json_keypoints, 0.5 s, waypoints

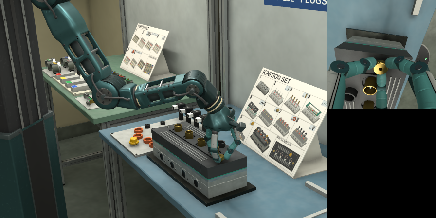R 554 77 122, -1 0 -100, -88 -47 1, 20, tips 0 -19 151, 14 8 151, -17 10 151. Base. Camera 909 -1139 715, -38 87 -33, 92 38 -6
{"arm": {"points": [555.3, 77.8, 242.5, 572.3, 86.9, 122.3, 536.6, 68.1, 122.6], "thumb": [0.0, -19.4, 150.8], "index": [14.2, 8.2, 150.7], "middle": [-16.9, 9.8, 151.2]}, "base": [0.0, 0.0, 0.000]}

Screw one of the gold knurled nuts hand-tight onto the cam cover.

{"arm": {"points": [554.7, 80.6, 243.4, 561.3, 100.3, 123.4, 547.8, 60.5, 123.5], "thumb": [0.0, -20.5, 150.9], "index": [15.4, 8.3, 150.9], "middle": [-18.0, 9.8, 151.3]}, "base": [0.1, 0.0, 0.000]}
